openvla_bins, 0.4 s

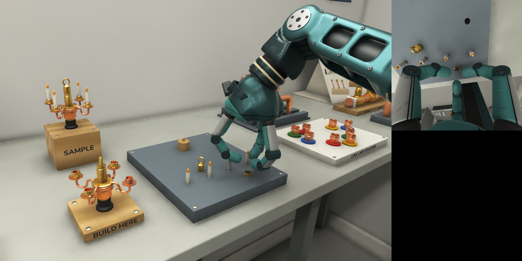R 97 60 552, -4 93 36, 100 6 -6, 24, tips 0 -21 137, 18 10 137, -18 10 137. Camera 286, 4 -93 -36

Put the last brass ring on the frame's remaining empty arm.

128 143 133 128 128 128 42 128 128 128 128 128 128 128 128 128
